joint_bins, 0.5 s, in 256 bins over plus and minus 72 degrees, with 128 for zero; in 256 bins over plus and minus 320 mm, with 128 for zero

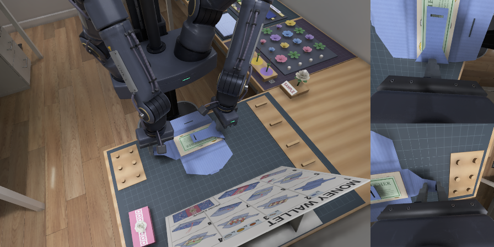R joints -30 47 -25 109 -20 34 28, 432 -161 44, 0 -17 -99, 1 -99 17, 22. L joints -7 47 6 109 -37 33 -45, 429 90 27, 0 -10 -100, -100 -1 0, 0. Torso joints 524. Base. Camera 799 -152 694, -54 16 -82, 38 92 -7

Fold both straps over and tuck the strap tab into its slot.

119 136 121 126 124 132 137 46 128 128 128 128 128 128 128 0 128 128 128 128
